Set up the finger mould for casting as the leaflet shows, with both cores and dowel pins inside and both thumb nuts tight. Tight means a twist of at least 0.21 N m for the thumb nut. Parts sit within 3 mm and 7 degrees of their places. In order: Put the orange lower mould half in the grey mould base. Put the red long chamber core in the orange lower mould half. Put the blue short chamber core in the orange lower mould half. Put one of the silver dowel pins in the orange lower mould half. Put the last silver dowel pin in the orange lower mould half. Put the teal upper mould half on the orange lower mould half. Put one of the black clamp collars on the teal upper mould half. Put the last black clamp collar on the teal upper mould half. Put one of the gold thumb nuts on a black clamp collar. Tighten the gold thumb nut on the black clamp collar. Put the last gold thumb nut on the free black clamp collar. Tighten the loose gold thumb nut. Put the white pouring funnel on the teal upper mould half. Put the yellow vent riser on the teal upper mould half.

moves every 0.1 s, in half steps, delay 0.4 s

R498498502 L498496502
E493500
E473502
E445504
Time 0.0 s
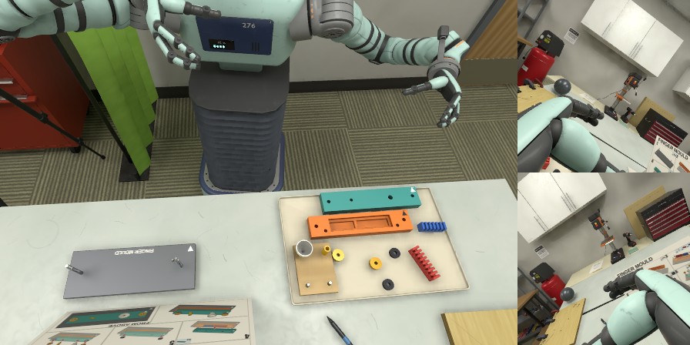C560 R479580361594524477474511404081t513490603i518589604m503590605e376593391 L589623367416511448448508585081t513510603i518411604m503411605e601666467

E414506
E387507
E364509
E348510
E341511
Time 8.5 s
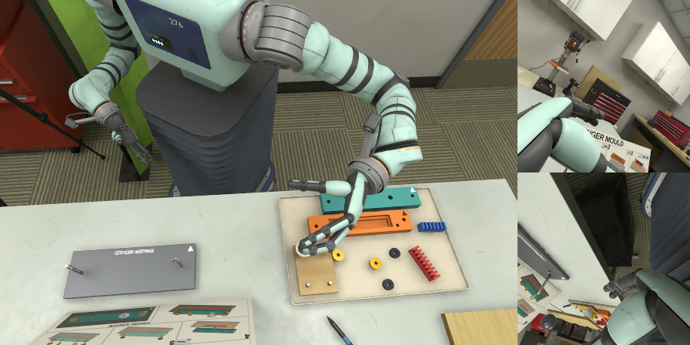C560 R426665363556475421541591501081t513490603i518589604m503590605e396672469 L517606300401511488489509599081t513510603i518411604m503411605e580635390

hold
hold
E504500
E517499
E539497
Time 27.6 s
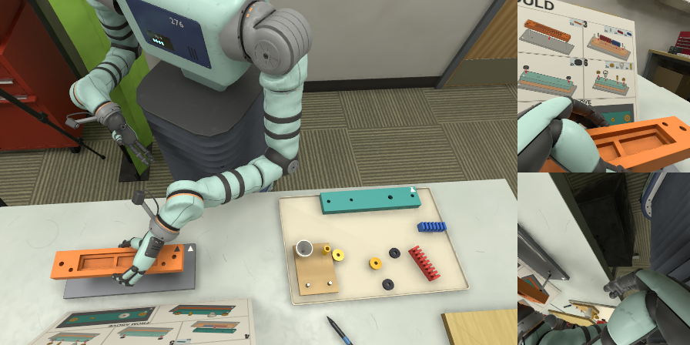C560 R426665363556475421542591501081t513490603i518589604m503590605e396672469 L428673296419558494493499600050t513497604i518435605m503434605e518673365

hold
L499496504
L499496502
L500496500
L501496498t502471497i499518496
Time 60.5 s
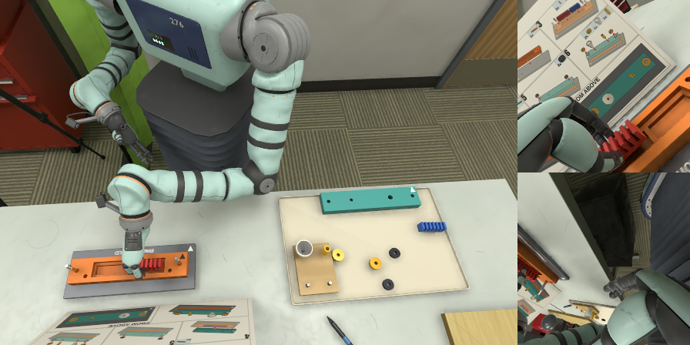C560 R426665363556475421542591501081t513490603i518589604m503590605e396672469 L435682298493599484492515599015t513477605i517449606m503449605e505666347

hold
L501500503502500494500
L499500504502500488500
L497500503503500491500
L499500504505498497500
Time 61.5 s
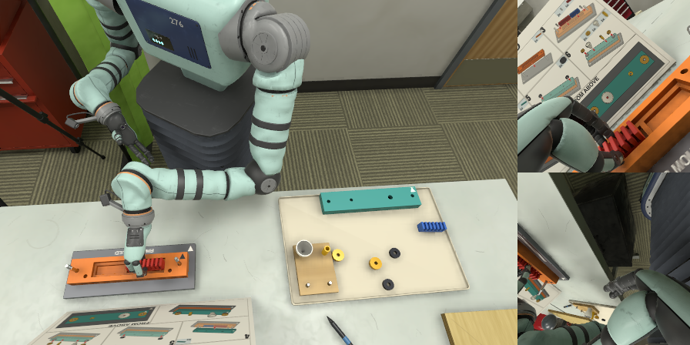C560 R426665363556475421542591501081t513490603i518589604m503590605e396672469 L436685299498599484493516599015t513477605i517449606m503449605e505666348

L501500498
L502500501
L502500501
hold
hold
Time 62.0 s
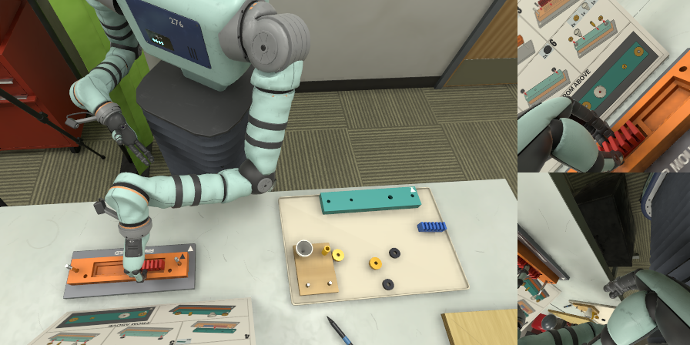C560 R426665363556475421542591501081t513490603i518589604m503590605e396672469 L435686297496600499493501600015t513477605i517450606m504449605e502665348

L502494501
L502486501e500496494
L502480501
L502476501
L501482503
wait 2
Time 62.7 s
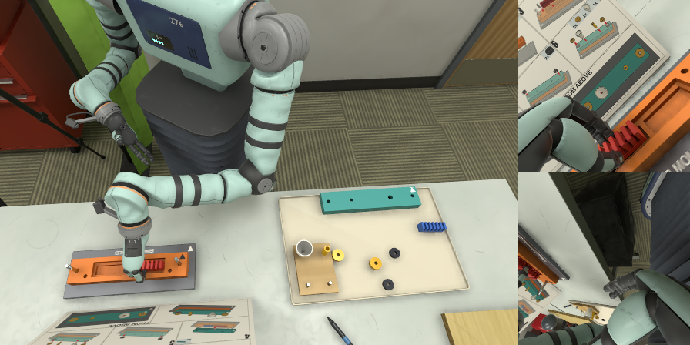C560 R426665363556475421542591501081t513490603i518589604m503590605e396672469 L436684297496600499493501600016t512477605i518450606m504448605e502665347

hold
L499498502495498503500
L499498504487496506500
L501498504485494508500
L503500505485494508500
L502502507481496506500
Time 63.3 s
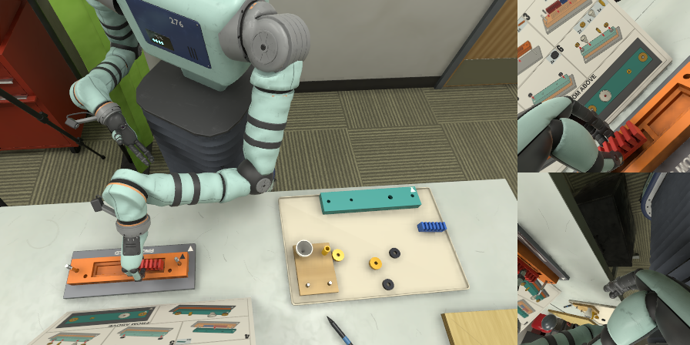C560 R426665363556475421542591501081t513490603i518589604m503590605e396672469 L435682297496600498493501600016t512477605i518450606m504448605e501665347

L501504509477498505500
L500506506484500503500
L501506503t502488497
L504502501
L504500501
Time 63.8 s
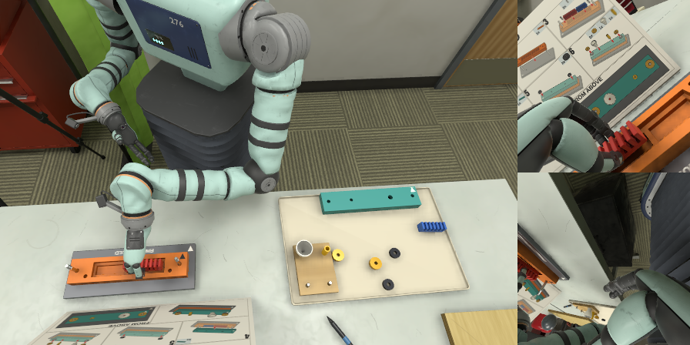C560 R426665363556475421542591501081t513490603i518589604m503590605e396672469 L435683298490598482488517598016t512477604i518450606m504448605e506666349

L502500501500500494500e496496494
L499500502500500487500e485496493
L499500504503500491500
L501500504505500497500
L502498501514500503500
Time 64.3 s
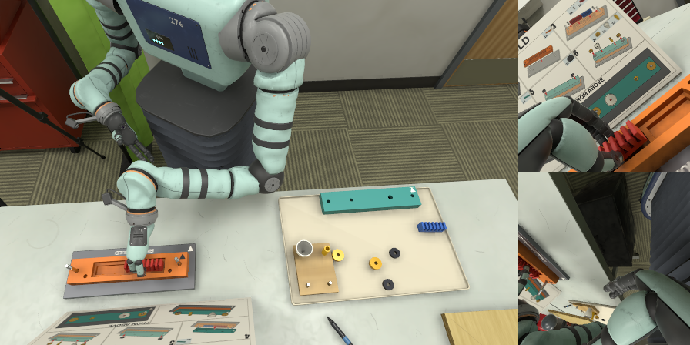C560 R426665363556475421542591501081t513490603i518589604m503590605e396671469 L435684298490597478488521597016t513477605i518450606m504448605e507666348

L501498496522500503500
L502500494525500502500
L502500494521500501500
L501500496513500500500
L501500498
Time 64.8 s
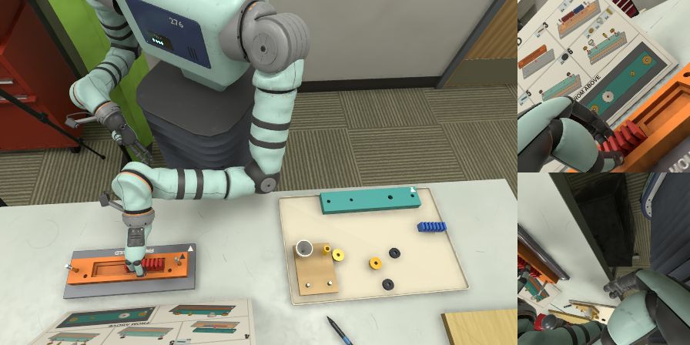C560 R426665363556475421542591501081t513490603i518589604m503590605e396672469 L435685298494599485489514598016t513477605i518450606m504448605e504666349

hold
hold
Lt501491498i500507498m500502500
Lt500497499i500502499m500501499
Lt500501500i500499500m500499500
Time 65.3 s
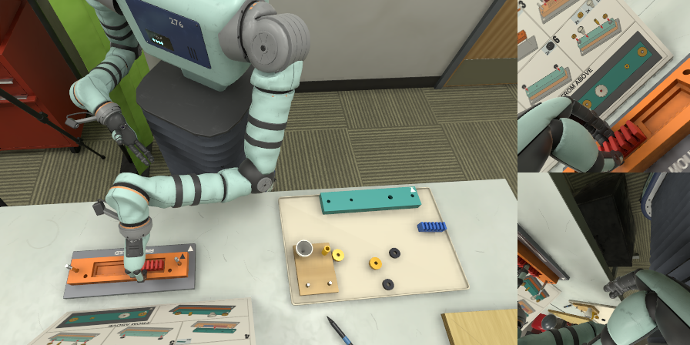C560 R426665363556475421542591501081t513490603i518589604m503590605e396672469 L435686297494600498489501599016t513477605i518450606m504448605e501666348

Lt500501500i500499500m500499500
Lt500502500i500498500m500498500
Lt500503500i500497500m500497500
Lt500506500i500492500m500494500
Li500491500m500494500
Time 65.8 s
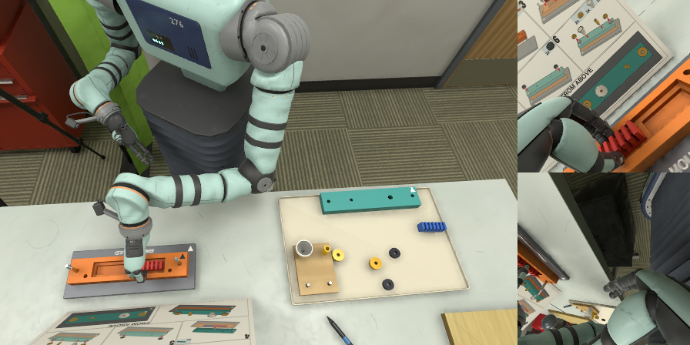C560 R426665363556475421542591501081t513490603i518589604m503590605e396672469 L435686297494600498489501599018t513478605i518448606m504447606e501666348

Li500494500m499494500
Lt500499500i500498499m499494500
hold
Lm500497500
L502494501t500498500m500498500
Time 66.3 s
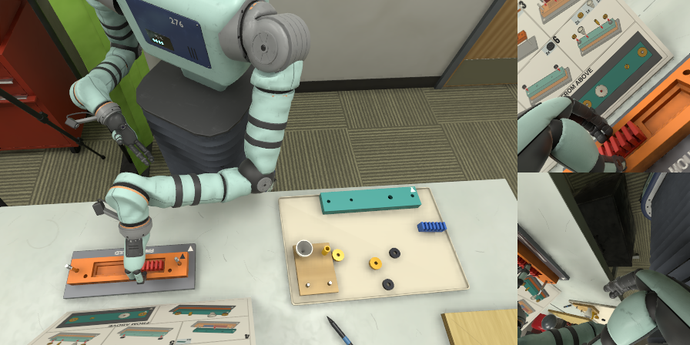C560 R426665363556475421542591501081t513490603i518589604m503590605e396672469 L435686297494600498489501599031t513484605i518440606m504442605e501666348

L502484501
L502470501m500501500
L508454501m500502500e492494491
L520442496t500502500i500498500m500500501e503488480
L551446488m500499500e524494485
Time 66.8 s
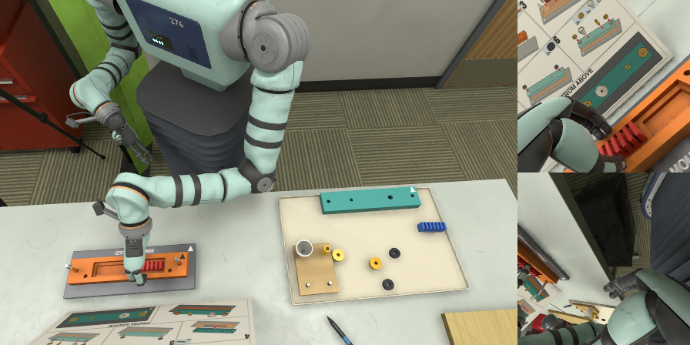C560 R426665363556475421542591501081t513490603i518589604m503590605e396672469 L435685297494600498489501599030t513482605i518440605m503437605e501666349

L581456479m500499500e544500494
L597468476501502498500e560502497
L601476477e568500498
L601480477e571498501
L600484479e575494504
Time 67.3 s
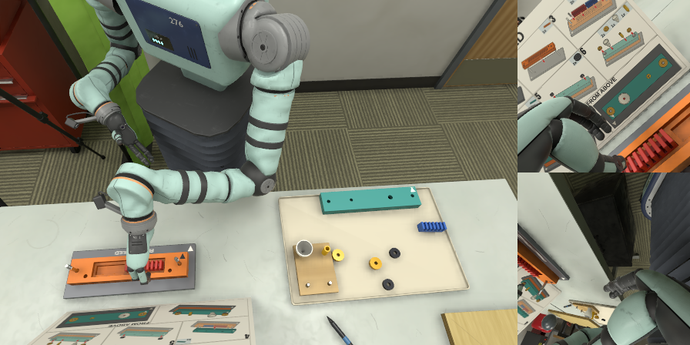C560 R425665363556475421542591501081t513490603i518589604m503590605e396672469 L446672295493600498489501599032t513483605i518438605m503438605e506665346

L603486482501502498500e582490507
L604486485e583486511
L603488489e583482518
L603490490501502498500
L603490495
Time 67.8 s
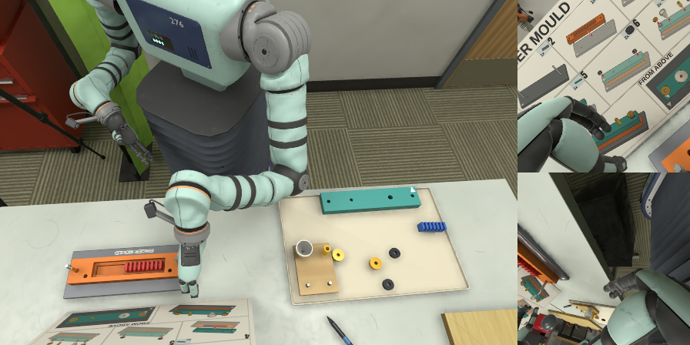C560 R426665363556475421542591501081t513490603i518589604m503590605e396672469 L474667288494600499491501600033t513483605i518438605m503438605e527664347

L604492497
L605492502499502497500
L604494506
L602494509501502498500
L604496512501502496500
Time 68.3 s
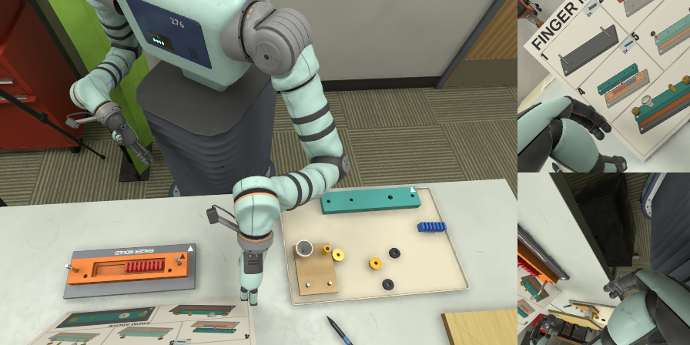C560 R426665363556475421542591501081t513490603i518589604m503590605e396672469 L503665285495600499492500600033t513483605i518438605m503438605e549658355

L602496516e536488556
L601496520499500497500
L601498526499502497500
L600500528
L599500532501502498500e516490554
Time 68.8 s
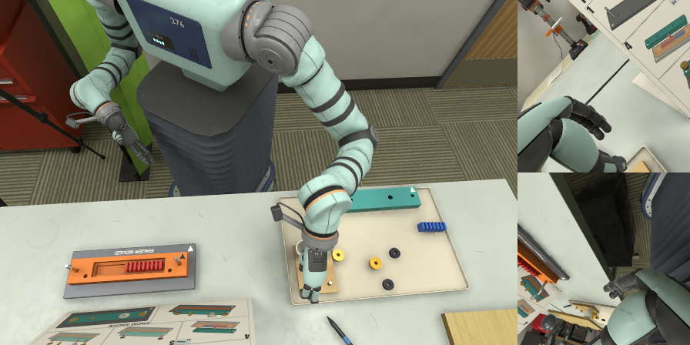C560 R426665363556475421542591501081t513490603i518589604m503590605e396672469 L532665287496600500495500600033t513483605i518438605m503438605e564653369

L598500535e512492551
L597502539501500496500e510492550
L595502543501502496500e509490547
L593502544e506490544
L592504546e504492539
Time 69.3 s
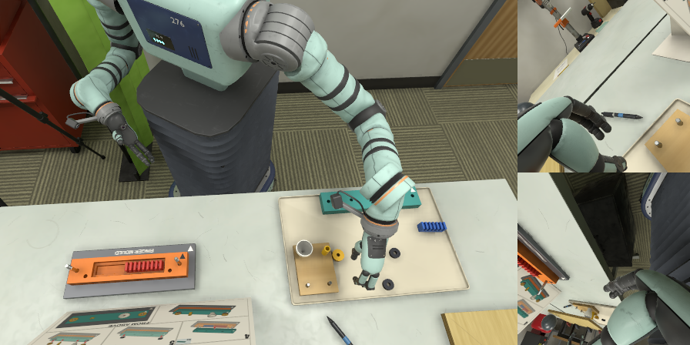C560 R426665363556475421542591501081t513490603i518589604m503590605e396672469 L560665295497600500497500600033t513483605i518438605m503438605e570649385

L591506550499500497500
L588506553499502497500
L587510555
L585512554501500498500e501494522
L579516552e499498515
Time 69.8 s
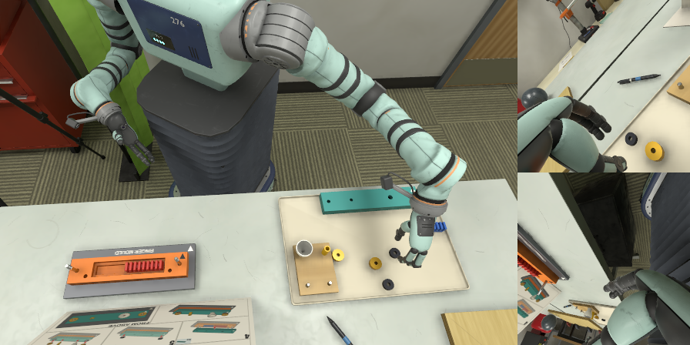C560 R426665363556476421542591501081t513490603i518589604m503590605e396672469 L586667307498600499498501600033t513483605i518438605m503438605e572647397

L574518550e501496509
L561520544501502498500e501498504
L545524534
L528526522
L513522511
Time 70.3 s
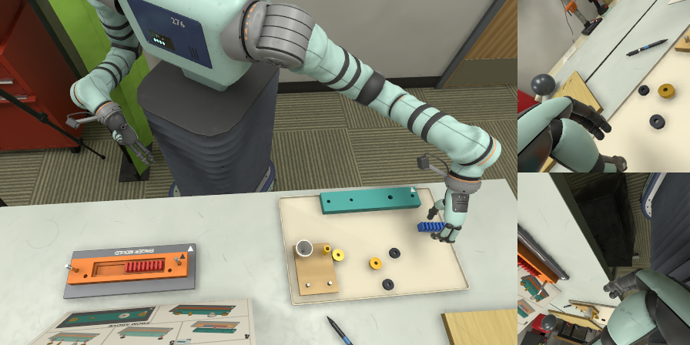C560 R426665363556475421542591501081t513490603i518589604m503590605e396672469 L610672321499600499499501600033t513483605i518438605m503438605e573645403

L503512503
L499502502
L497498501501500498500
hold
L500498500
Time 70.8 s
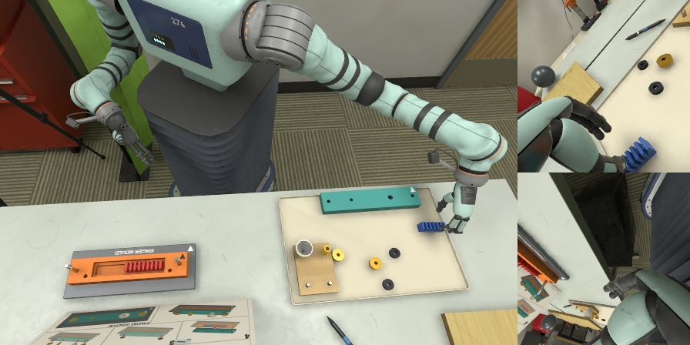C560 R426665363556475421542591501081t513490603i518589604m503590605e396672469 L617679326499600500500500600033t513483605i518438605m503438605e572646403

L500514500500498500500
L498530499
L498534499
L497532501501500498500
L497526501
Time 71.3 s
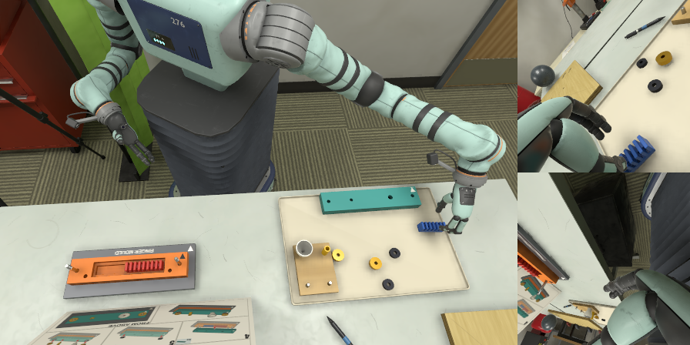C560 R426665363556475421542591501081t513490603i518589604m503590605e396672469 L617680326500600500500500600033t513483605i518438605m503438605e571647402

L497522501
L499514502
L499508502
hold
hold
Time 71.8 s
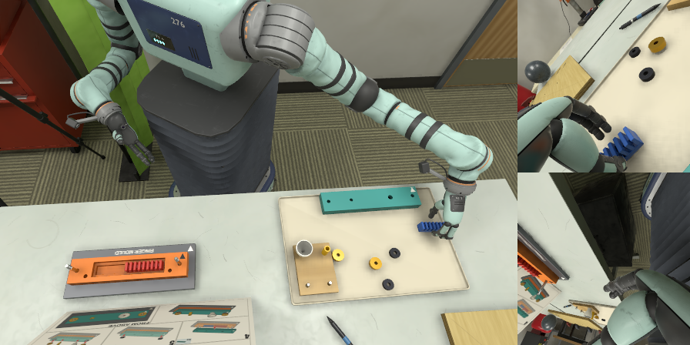C560 R426665363556475421542591501081t513490603i518589604m503590605e396672469 L617689326500600500499500600033t513483605i518438605m503438605e569650401

Lt500496500i500502500m500503500
L500498500t500494500i500504500m500505500
hold
Lt500495500i500504500m500505500
Lt500495500i500504500m500505500
Li500504500m500505500
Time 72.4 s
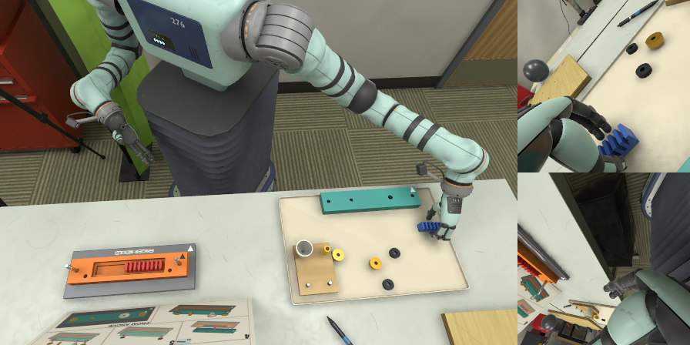C560 R426665363556475421542591501081t513490603i518589604m503590605e396672469 L617691326500600500499500600028t513481605i518440605m503440605e568651400

Lt500495500i500504500m500505500
Lt500501500i500504500m500499500
Lt500497499i500501500m500501499
Lt500492498i500502499m500502499
Lt501487496i499504498m500504498
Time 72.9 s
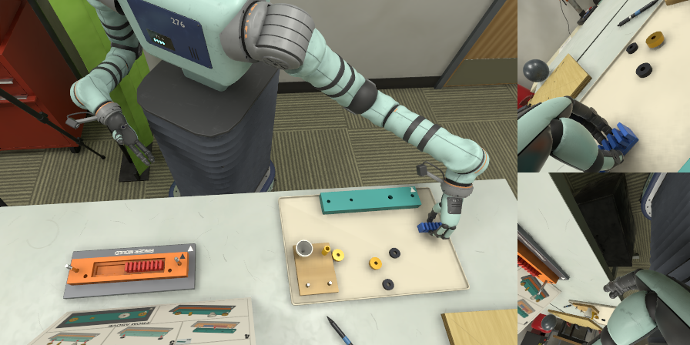C560 R426665363556475421542591501081t513490603i518589604m503590605e396672469 L617691326500600500500500600018t513476605i518445605m503446606e568651400

Li499506498
L497494501m500505499
L497490501
L499484502
L499472502i500507498m501505498e504496501
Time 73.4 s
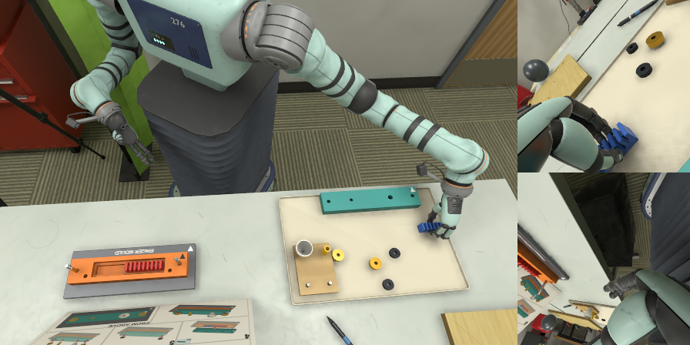C560 R426665363556475421542591501081t513490603i518589604m503590605e396672469 L617691326500600500500500600016t513473604i517445605m503446605e568651400

L497462501
L498460499
L498462499
L499474502
hold
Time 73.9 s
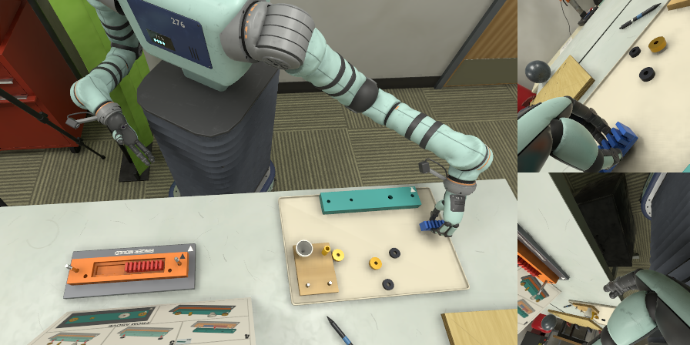C560 R426665363556475421542591501081t513490603i518589604m503590605e396672469 L617686326501600500499500600015t513474604i517445605m504446606e569649401

hold
hold
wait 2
L496496501
hold
hold
